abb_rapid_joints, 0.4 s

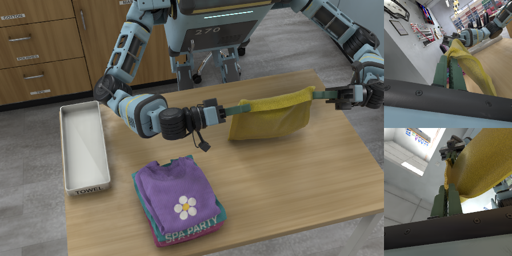R joints 86 34 -42 88 137 -57 -114, 577 -71 998, -1 100 6, -70 4 -72, 4. L joints 86 45 -48 85 -20 60 -130, 573 142 997, 0 -98 19, -70 -14 -70, 6. Torso joints 317. Base. Camera 1327 -414 1828, -64 16 -75, 24 97 1
T_ROB_R: MoveAbsJ [85.9,34.3,-41.8,87.7,137.3,-57.1,-113.7], vmax, fine, tool0;
T_ROB_R: g_MoveTo 4.4;
T_ROB_L: MoveAbsJ [86.1,44.6,-48.2,85.5,-20.4,59.9,-129.6], vmax, fine, tool0;
T_ROB_L: g_MoveTo 6.0;
Set_torso [316.7];
Set_base [0.0,0.0,0.0];

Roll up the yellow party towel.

T_ROB_R: MoveAbsJ [89.2,36.9,-47.8,87.8,142.9,-54.6,-86.5], vmax, fine, tool0;
T_ROB_R: g_MoveTo 0.0;
T_ROB_L: MoveAbsJ [89.5,46.4,-54.4,85.3,-14.5,59.1,-103.5], vmax, fine, tool0;
T_ROB_L: g_MoveTo 0.0;
Set_base [0.0,-0.1,0.0];
